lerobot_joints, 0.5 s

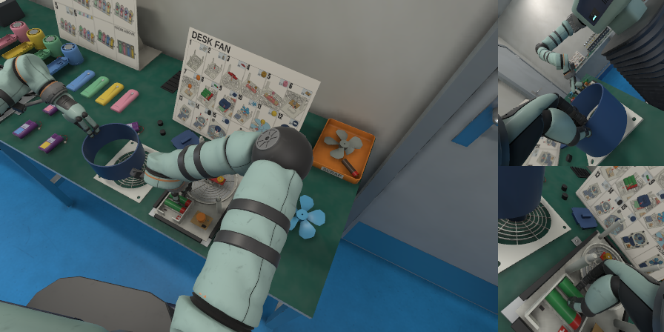R joints 104 38 -110 109 -129 69 -84, 440 -54 30, -33 11 -94, 91 -24 -35, 6, tips 14 26 104, 13 52 105, 5 38 53. L joints 62 50 -39 60 -98 113 54, 541 227 112, -8 -27 -96, 27 92 -29, 0, tips 12 -33 104, 18 -41 105, 3 -43 105. Torso joints 224. Base. Camera 127 -276 738, 54 7 -84, 19 -98 4
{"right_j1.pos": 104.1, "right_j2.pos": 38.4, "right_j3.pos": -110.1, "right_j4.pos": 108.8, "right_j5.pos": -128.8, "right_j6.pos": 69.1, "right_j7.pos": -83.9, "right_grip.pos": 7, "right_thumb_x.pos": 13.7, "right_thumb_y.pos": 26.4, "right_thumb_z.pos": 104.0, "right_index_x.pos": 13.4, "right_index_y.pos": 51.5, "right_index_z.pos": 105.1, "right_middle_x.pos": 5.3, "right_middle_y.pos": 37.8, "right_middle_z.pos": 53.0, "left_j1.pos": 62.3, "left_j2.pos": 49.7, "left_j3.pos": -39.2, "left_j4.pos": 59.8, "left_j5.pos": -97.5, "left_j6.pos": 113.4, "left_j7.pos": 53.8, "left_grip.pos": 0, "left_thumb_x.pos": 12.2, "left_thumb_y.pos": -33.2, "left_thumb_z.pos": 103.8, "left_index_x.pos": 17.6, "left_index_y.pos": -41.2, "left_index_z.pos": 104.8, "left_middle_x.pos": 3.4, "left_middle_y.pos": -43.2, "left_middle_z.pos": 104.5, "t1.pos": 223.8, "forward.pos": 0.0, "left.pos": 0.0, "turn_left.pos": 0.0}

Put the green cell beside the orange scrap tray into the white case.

{"right_j1.pos": 104.4, "right_j2.pos": 38.0, "right_j3.pos": -110.3, "right_j4.pos": 108.9, "right_j5.pos": -129.0, "right_j6.pos": 69.5, "right_j7.pos": -83.7, "right_grip.pos": 12, "right_thumb_x.pos": 13.7, "right_thumb_y.pos": 23.3, "right_thumb_z.pos": 103.9, "right_index_x.pos": 12.9, "right_index_y.pos": 53.0, "right_index_z.pos": 105.2, "right_middle_x.pos": 5.3, "right_middle_y.pos": 37.8, "right_middle_z.pos": 52.9, "left_j1.pos": 62.3, "left_j2.pos": 49.7, "left_j3.pos": -39.2, "left_j4.pos": 59.8, "left_j5.pos": -97.5, "left_j6.pos": 113.4, "left_j7.pos": 53.8, "left_grip.pos": 0, "left_thumb_x.pos": 17.7, "left_thumb_y.pos": -70.2, "left_thumb_z.pos": 79.8, "left_index_x.pos": 13.7, "left_index_y.pos": -7.6, "left_index_z.pos": 78.0, "left_middle_x.pos": 4.3, "left_middle_y.pos": -24.6, "left_middle_z.pos": 90.9, "t1.pos": 223.8, "forward.pos": 0.1, "left.pos": 0.0, "turn_left.pos": 0.0}
